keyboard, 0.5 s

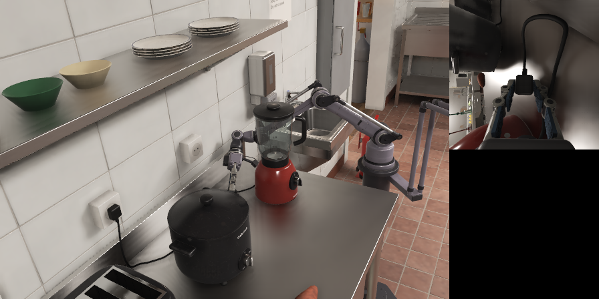R -49 882 1335, -16 55 -82, -18 80 57, 36. Camera 1820, -4 47 88, 100 9 0

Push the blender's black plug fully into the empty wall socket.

> d3 r17 w18 i1 e1 l1 z14
